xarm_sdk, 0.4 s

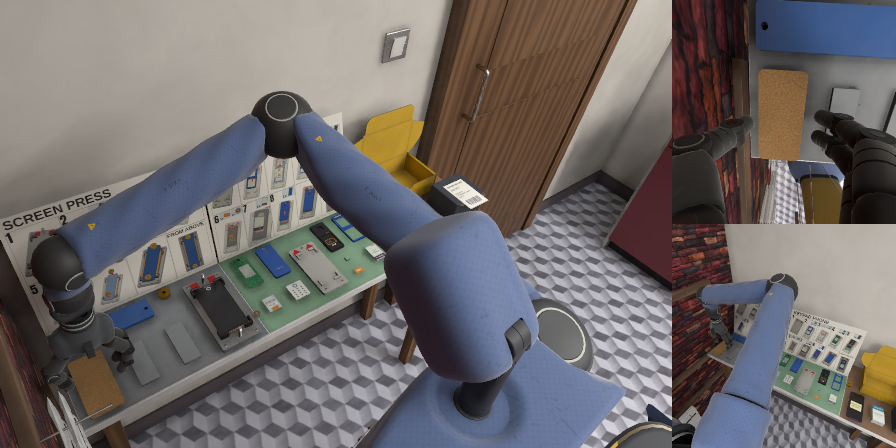R 668 280 49, 5 3 -100, -7 -100 -4, 78, tips 0 -51 176, 15 49 178, -15 49 178. Base. Camera -37 348 1057, 51 -52 -69, -64 -76 9
arm.set_servo_cartesian([668.3, 279.8, 49.1, -177.9, -2.7, -4.2])
arm.set_gripper_position(436)
arm.move_thumb(0.0, -51.3, 176.3)
arm.move_index(15.2, 49.5, 178.4)
arm.move_middle(-15.2, 49.3, 178.4)
base.move(0.0, 0.0, 0.0)

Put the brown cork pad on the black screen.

arm.set_servo_cartesian([667.6, 288.1, 45.9, -180.2, 0.2, -4.1])
arm.move_thumb(0.0, -51.3, 176.4)
arm.move_index(15.2, 49.2, 178.5)
base.move(0.1, 0.1, 0.0)
